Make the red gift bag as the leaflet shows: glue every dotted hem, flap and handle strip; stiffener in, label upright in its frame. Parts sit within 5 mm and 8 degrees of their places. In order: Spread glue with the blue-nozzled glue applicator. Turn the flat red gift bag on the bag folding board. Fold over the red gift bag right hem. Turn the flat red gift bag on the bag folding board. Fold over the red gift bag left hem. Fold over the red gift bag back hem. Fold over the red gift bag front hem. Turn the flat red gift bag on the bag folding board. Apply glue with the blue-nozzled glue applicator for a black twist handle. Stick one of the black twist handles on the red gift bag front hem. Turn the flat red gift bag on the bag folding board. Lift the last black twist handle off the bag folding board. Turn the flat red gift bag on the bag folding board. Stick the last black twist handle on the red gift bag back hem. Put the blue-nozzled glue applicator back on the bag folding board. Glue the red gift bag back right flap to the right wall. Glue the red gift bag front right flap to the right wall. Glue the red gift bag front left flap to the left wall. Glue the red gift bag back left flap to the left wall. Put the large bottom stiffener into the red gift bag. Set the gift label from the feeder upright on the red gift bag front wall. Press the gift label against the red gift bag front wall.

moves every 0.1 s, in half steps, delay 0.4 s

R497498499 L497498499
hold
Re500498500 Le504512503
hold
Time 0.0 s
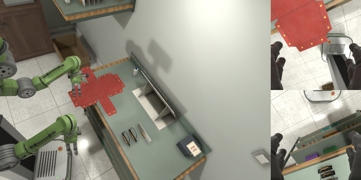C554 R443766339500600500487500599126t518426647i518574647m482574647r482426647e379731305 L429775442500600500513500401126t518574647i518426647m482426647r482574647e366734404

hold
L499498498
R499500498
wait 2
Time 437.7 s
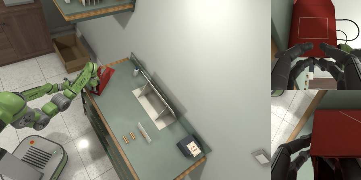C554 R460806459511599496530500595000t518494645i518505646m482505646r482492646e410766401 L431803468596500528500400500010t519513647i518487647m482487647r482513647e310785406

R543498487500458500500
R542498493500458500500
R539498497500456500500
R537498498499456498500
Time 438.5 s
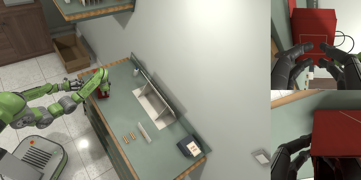C554 R480806453511599504467500594000t518494645i518505646m482505646r482492646e421767398 L431803469596500528500400500010t519513647i518487647m482487647r482513647e310785406

R535498501502456499500
R536498498502456499500
R537498496502456499500
R536498494499458498500
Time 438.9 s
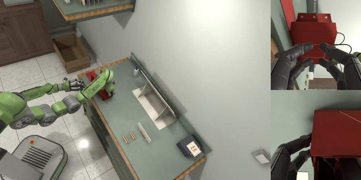C554 R488806453509599507438500579000t518494645i518505646m482505646r482492646e427766399 L431803468596500528500400500010t519513647i518487647m482487647r482513647e310784406

R535498492499458498500
R529498491502462499500i500470481
R525496491502466499500
R518496492500472500500
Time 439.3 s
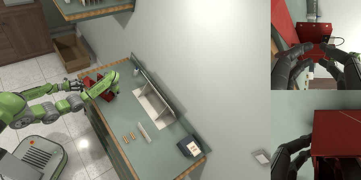C554 R497806453506599510416499554000t518494645i518505646m482505646r482492646e433761399 L431803469596500528500400500010t519513647i518487647m482487647r482513647e310784406

R514498492499478498500
R506498494
R499496498500496500500
hold
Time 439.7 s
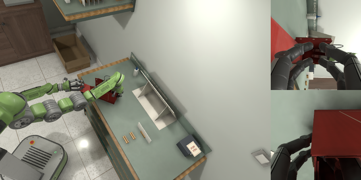C554 R503806452503599512404499530000t518494645i518505646m482505646r482492646e439756399 L431803469596500528500400500010t519513647i518487647m482487647r482513647e310784406

hold
Rt500515492i500477487m500476485r500523488 L485500474500506500500t500502500i500497500m500498500r500502500
Rt500505498i500492497m500491496r500508497 L472502449500512500500t500508500i500492500m500492500r500508500
Rt500499500i500501500m500501500r500499500 L464506435503518501500t500513500i500487500m500487500r500513500
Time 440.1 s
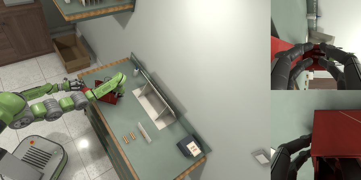C554 R505806451502599511402500522000t518494645i518505646m482505646r482492646e441753399 L431803469596500528500400500010t519513647i518487647m482487647r482513647e310784406

R495492496t500499500m500501500r500499500 L464504435504522500500t500516500i500484500m500484500r500516500
R497466495496502500500t500499499i500501499m500501499r500499499 L468504442502518499500r500512500
R498434492493502499500t500498499i500502499m500501499r500498499 L476502456500512500500
R495416491491502496500t500494500i500507500m500507500r500495500 L485500474
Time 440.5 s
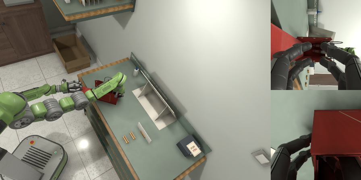C554 R505806451502599511403500522000t518493646i518506646m482506646r482491646e441753399 L427804462597500522500400500020t519518647i518482647m482482647r482518647e307784404

R494414490491502491500t500488500i500513500m500515500r500488500
R494414490490502487500t500488501i500513501m500514501r500489501
R496418489492502486500
R508434489496502489500 L497500499
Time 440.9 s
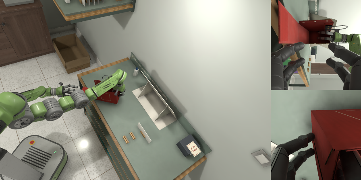C554 R505797450503600508403501523002t518491645i518509646m482508646r482489646e442749400 L422805451599501511501400498047t519532647i518469647m482469647r482531647e300784399

R518448492499500494500
R515470494
R504488495499500498500
hold
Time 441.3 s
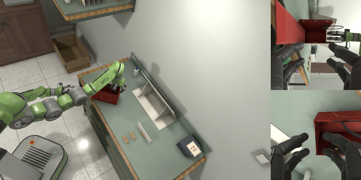C554 R505780448512599502404511524028t518478646i518522647m482522647r482478647e440744402 L421805450599500511501400498048t519532647i518468647m482468647r482532647e299784398

hold
hold
hold
B501500496
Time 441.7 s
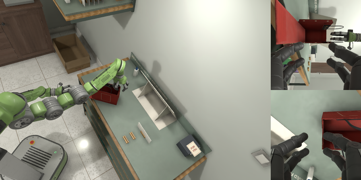C554 R508775447514599502404513524029t518477646i518522647m482523647r482477647e441739402 L422805450599500511501400498048t519532647i518468647m482468647r482532647e299784398

B504499486
B509498470
B513497455
B516496443
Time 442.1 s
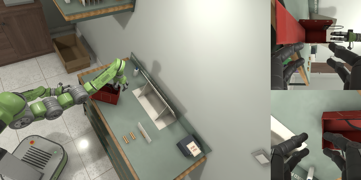C554 R508775447514599502404513524029t518477646i518522647m482523647r482477647e441739402 L421805450599500511501400498048t519532647i518468647m482468647r482532647e299784398

B518495435
B520494430
R496496497502500499500 B520494429
B519494432
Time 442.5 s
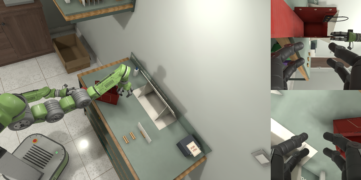C554 R519775432514599500407514534029t518477646i518522647m482523647r482477647e447739395 L433805443600500501500400498048t519532647i518468647m482468647r482532647e305784403

B517495438
B514496448
B511497462
B507498477
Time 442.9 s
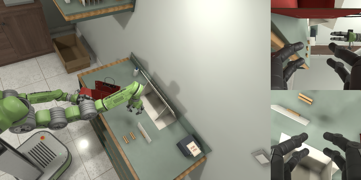C554 R537775397514599498416513553029t518477646i518522647m482523647r482477647e458740376 L455805426598500480500400498048t519532647i518468647m482468647r482532647e321784413

hold
hold
hold
R496498500
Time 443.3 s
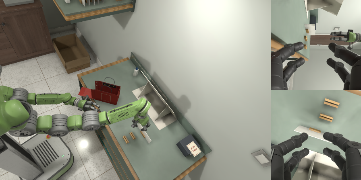C554 R545775371514599496424513564029t518477646i518522647m482523647r482477647e464740360 L468805411594501467500400498048t519532647i518468647m482468647r482532647e334784418

hold
hold
hold
hold
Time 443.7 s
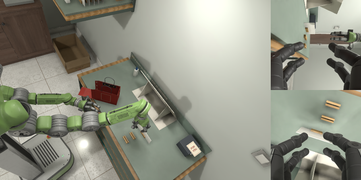C554 R545775370514599496425514564029t518477646i518522647m482523647r482477647e465740359 L468805411594500466500400498048t519532647i518468647m482468647r482532647e336784418

hold
L470488487511510503500
L445480475525522504500
L434476480540532503500
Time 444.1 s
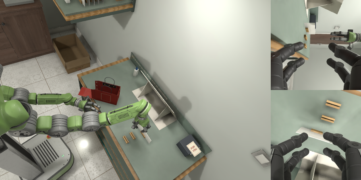C554 R545775370514599496425513564029t518477646i518522647m482523647r482477647e465740359 L469805411594500466500400498048t519532647i518468647m482468647r482532647e336784418

L433476487553540500500
L442480498560542497500
L452486508563542490500
L461488517564540483500
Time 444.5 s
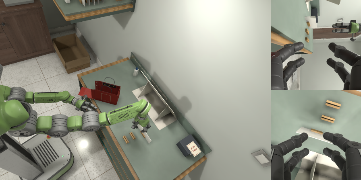C554 R545775370514599496425513564029t518477646i518522647m482523647r482477647e465740359 L461803407590507457501401486048t519532647i518468647m482468647r482532647e332782418

L466488521563538481500
L470488524564538478500
L471490525564538476500
Re501496502 L473494529562536475500e515506510
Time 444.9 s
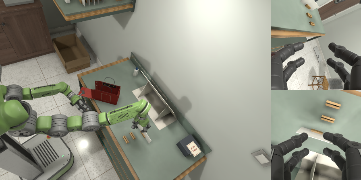C554 R545775370514599496425513564029t518477646i518522647m482523647r482477647e465740359 L450800407576526440486417446048t519532647i518468647m482468647r482532647e329777418

L475492532562536475500
L476494536562536475500
L477494538562536475500
L475496541560536476500
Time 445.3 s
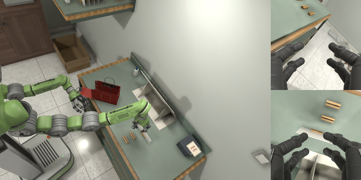C554 R545775370514599496425513564029t518477646i518522647m482523647r482477647e465740359 L443799412565543437457453423048t519532647i518468647m482468647r482532647e331775420

L475496546561536478500
L476496552562536479500
L476498559563538481500
L474498569562538484500
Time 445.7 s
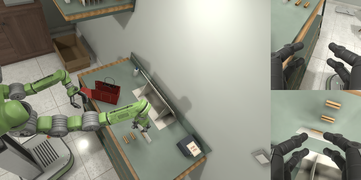C554 R545775370514599496425513564029t518477646i518522647m482523647r482477647e465739359 L438798420559559445432499427048t519532647i518468647m482468647r482532647e333776422

L473500579562538488500
L470500590558538493500
L470502594553534496500
L473502591544528496500
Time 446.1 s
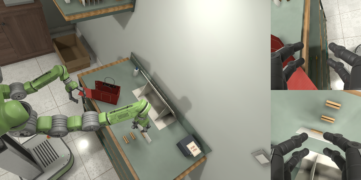C554 R545775370514599496425513564029t518477646i518522647m482523647r482477647e465739359 L433798433556572459418539457048t519532647i518468647m482468647r482532647e333776423

L477502582534522499500
L480502571526516502500
L481502561521512500500
L488502536512506500500
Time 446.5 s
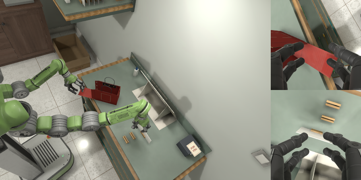C554 R545775370514599496425513564029t518477646i518522647m482523647r482477647e465739359 L428799453552582477415553500048t519532647i518468647m482468647r482532647e336776426

L494498515
hold
L497498499
L498502497501500497500
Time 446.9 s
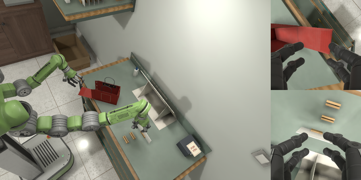C554 R545775370514599496425513564029t518477646i518522647m482523647r482477647e465739359 L424800468550586486417552519048t519532647i518468647m482468647r482532647e338776430

L496516493500498491500
L493532488498496485500
L492546490499496487500
L494554494501498490500
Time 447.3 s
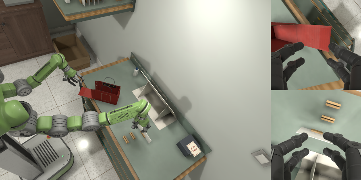C554 R545775370514599496425513564029t518477646i518522647m482523647r482477647e465739359 L424799468549586487416551519048t519532647i518468647m482468647r482532647e338776431

L499562498499500489500
L502564499497500486500
L506556499499498489500
L512542498
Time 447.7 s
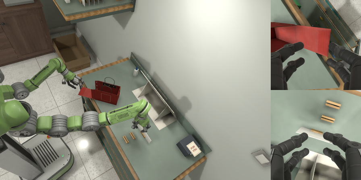C554 R545775370514599496425513564029t518477646i518522647m482523647r482477647e465739359 L423807466557581487421558517048t519532647i518468647m482468647r482532647e333781427

L521524493499500498500
L526510493
L524502494
L522494495
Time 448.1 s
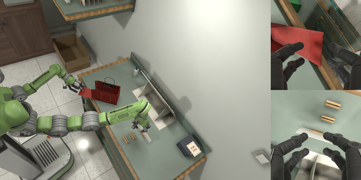C554 R545775370514599496425513564029t518477646i518522647m482523647r482477647e465739359 L425820466563577487425564516048t519532647i518468647m482468647r482532647e329787424

L518492495
L512488498
L506478499
L502468499
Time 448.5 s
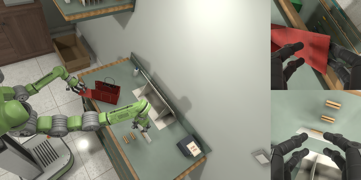C554 R545775370514599496425513564029t518477646i518522647m482523647r482477647e465739359 L431822465563577486425564516048t519532647i518468647m482468647r482532647e332788425

L500456500500500496500
L500448500499500494500
L508438498
L518436495501500502500
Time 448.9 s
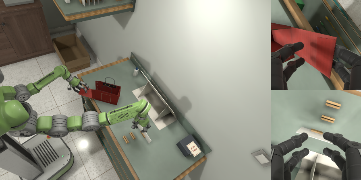C554 R545775370514599496425513564029t518477646i518522647m482523647r482477647e465739359 L434819464563577486425564516048t519532647i518468647m482468647r482532647e334787426

L532440491502500512500
L544448489504500520500
L556460490506500527500
L564470487507500533500
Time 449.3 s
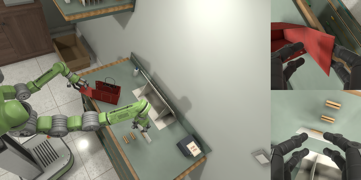C554 R545775370514599496425513564029t518477646i518522647m482523647r482477647e465739359 L435807464565575486427566516048t519532647i518468647m482468647r482532647e335784427

L563486486507500537500
L558502486509500541500
L551518488510500543500
L543526490510500543500
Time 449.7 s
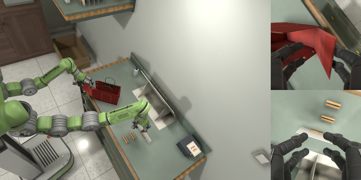C554 R545775370514599495425514564029t518477646i518522647m482523647r482477647e465739359 L446798462552585489417553518048t519532647i518468647m482468647r482532647e348775432

L530532492510500543500
L521530493510500538500
L509518495505500522500
L500506500503500505500
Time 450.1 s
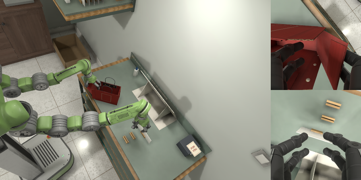C554 R545775370514599496425514564029t518477646i518522647m482523647r482477647e465740359 L458800459522597495405523521048t519532647i518468647m482468647r482532647e370760435

L494500501
hold
hold
R465512515503496498500t500502500i500497500m500497500r500503500 L499500503504500500500t500497500i500503500m500503500r500497500
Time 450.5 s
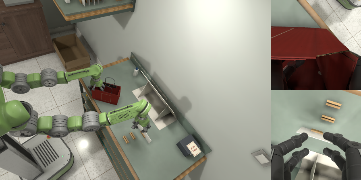C554 R545775370514599496425513564029t518477646i518522647m482523647r482477647e465740359 L461806458499600500402500521048t519532647i518468647m482468647r482532647e387747436

R433524528504492495500t500508500i500495500m500495500r500505500 L499500507508500498500t500495500i500506500m500506500r500495500
R411532538507488492500t500509500i500495500m500495500r500506500 L498498508510500497500t500495500r500495500
R401530541508486489500t500504500i500495500m500495500r500506500 L495496507511500496500t500495500i500506500m500506500r500495500
R396532544509482488500t500503500i500495500m500495500r500506500e406574500 L497496506511500496500t500495500i500506500m500506500r500495500
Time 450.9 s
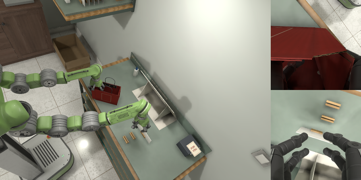C554 R544775370514599496425514564029t518477646i518522647m482523647r482477647e465740359 L461806458500600501402500521048t519532647i518468647m482468647r482532647e387748435

R395534547510480485500t500501500i500497499m500498499r500503499e399572494 L498498505510500497500t500495500i500506500m500506500r500495500e502514495
R396534548509476479500t500507497i500490496m500491496r500509496 L497498504506500499500t500495500i500506500m500506500r500495500
R396536551509472475500t500501500i500498499m500498499r500503499 Lt500495500i500506500m500506500r500495500
R397530553509468467500t500504499i500493498m500493498r500508498 Lt500495500i500506500m500506500r500495500
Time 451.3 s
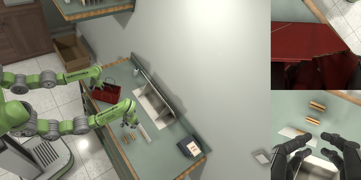C554 R526782379522598502420517558015t518485646i518517647m482517647r482484647e450757360 L461806460502600508402500521035t519526647i518475647m482475647r482526647e386749434

R395532554508466461500t500506498i500489496m500489496r500511496 Lt500495500i500506500m500506500r500495500
R393530555504464454500t500499500i500502501m500503501r500498501 L497498499t500495500i500506500m500506500r500495500
R394526556500462447500t500495502i500507503m500505503r500493503 Lt500495500i500506500m500506500r500495500
R395522558499462441500m500505503 Lt500495500i500506500m500506500r500495500
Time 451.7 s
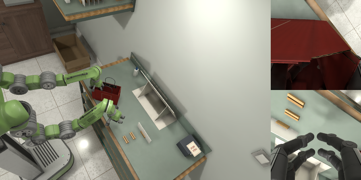C554 R505789390537592514415528544005t518489645i518510645m482511645r482490645e427775358 L462805461503599512402500521021t519519647i518482647m482482647r482520647e385751433

R398518559497464437500 Lt500495500i500506500m500506500r500494500
R401514562499466436500 Lt500495500i500506500m500506500r500494500
R403510565501466440500 Lt500495500r500494500
R405506569501468444500 Lt500499499i500502499r500494499
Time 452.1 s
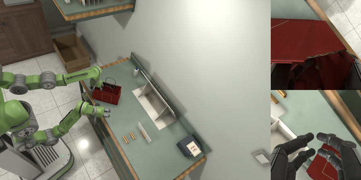C554 R484795402562573529421558522007t518488646i518511646m482512646r482490646e399794351 L462805461503599512402500521008t519513647i518489647m482489647r482514647e386751433

R409502571503472452500 Lt500492496i500513493m500513493r500488494
R417498569505476463500 Lt500484491i500525485m500525485r500477487
R428498560505480472500 Lt500478487i500533479m500532478r500469480
R440496552504486479500 Li500531480
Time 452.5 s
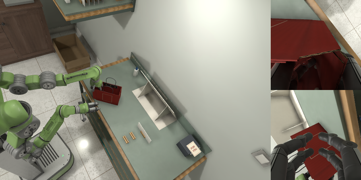C554 R464797416579542545451587505010t518487647i518513646m482513647r482488647e377799329 L461805461503599512402500521000t519508647i518493648m482494648r482509648e386751433

R450494542504490486500 Lm500530480
R470494524503494494500
R489498509
hold
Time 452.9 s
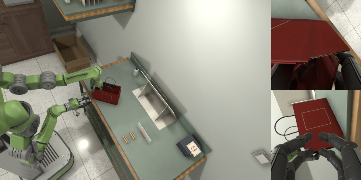C554 R448796430579520558474597501010t518487647i518513646m482513647r482488647e381799320 L462806461503599512402500521000t519507646i518496646m482496646r482507646e386751433

hold
hold
hold
R507520487499506489500 L497504499
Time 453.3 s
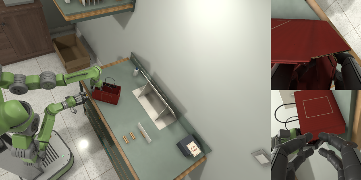C554 R443795435577516561478598502010t518487647i518513646m482513647r482488647e385800321 L462806461503599512402500521000t519507646i518496646m482496646r482507646e386751433

R514542476497512479500 L497508499
R522550478496516472500 L497512499
R531544490495516471500 L500514500
R539526517497510479500 L503514498
R541510541 L508514498
R531500544500502500500 L508514498
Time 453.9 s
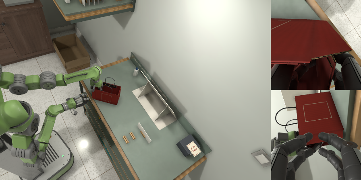C554 R445800432581511558486599502010t518487647i518513646m482513647r482488647e384800320 L462806461503599512402501521000t519507646i518496646m482496646r482507646e386751433

R519498538 L506514499
R509498529 L503514498t500479489i500529482r500471482
R505498522
R506500519
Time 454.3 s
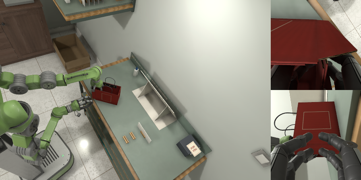C554 R453805434586499551501600500010t518487647i518513646m482513647r482488647e384803327 L463806461503599512402501521000t519507646i518496646m482496646r482507646e387750433

R508500518
R508500518
R508500518
R509500516r500499500
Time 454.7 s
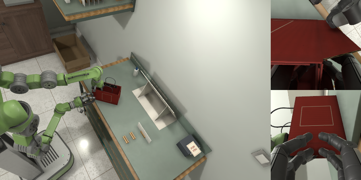C554 R456805441586500551500600500010t518487647i518513646m482513647r482488647e385804334 L464806461503599512402500521000t519507646i518496646m482496646r482507646e388749433

R511498512m500501500
R511498508
R510500506
R506500503
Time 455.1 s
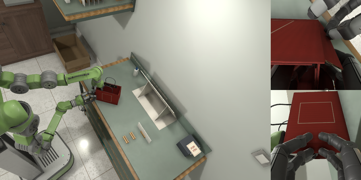C554 R457805445586500551500600500010t518487647i518513646m482513647r482488647e386804338 L464806461503599512402501521000t519507646i518496646m482496646r482507646e388749433

R504500503
R503500501 L495508498
L495502498
L493500499
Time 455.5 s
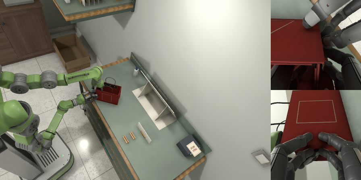C554 R460805447586500551500600500010t518487647i518513646m482513647r482487647e387804341 L464806461503599512402501521000t519507646i518496646m482496646r482507646e388749433

Ri500501501
Rt500501500 Li500531480m500531480
hold
Rm500500501
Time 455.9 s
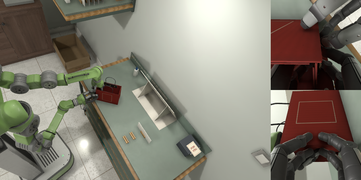C554 R460805447586500551500600500010t519487647i518513646m482513646r482487646e387804341 L464806461503599512402501521000t519506646i518495646m482496646r482507646e388749433

hold
hold
hold
Rr500501500
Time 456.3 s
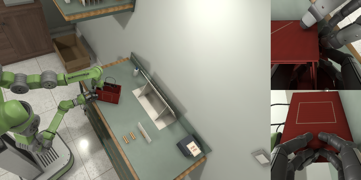C554 R460805447586500551500600500009t519487647i518512647m482513646r482487646e387804340 L464805461503599512402501521000t519506645i518495647m482496646r482507646e388750433

Ri500502500m500501500
hold
hold
Ri500502501m500501501
Rt500499500
hold
hold
Rm500502500
hold
hold
hold
Rm500501501
hold
hold
hold
hold
hold
hold
hold
hold
hold
Lt500482490i500532479
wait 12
Ri500502501
hold
hold
hold
hold
hold
Rm500501500
hold
hold
hold
Rm500500501r500501501
hold
hold
hold
hold
hold
Rm500500499r500500499
Li500533478
hold
hold
hold
hold
hold
hold
hold
